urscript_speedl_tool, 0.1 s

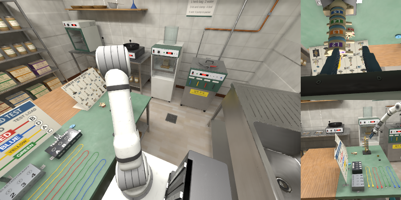R -300 529 664, -54 82 20, -34 1 -94, 43. Base. Head -68 43. Camera 777, 0 68 74, 100 0 0

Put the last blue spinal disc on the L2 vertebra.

speedl(in_tool([-0.094, 0.221, 0.067, -0.30, 0.03, -0.37]), a=5)
rq_move(154)
set_base([0.000, 0.000, 0.00])
set_head([0.00, 0.00])
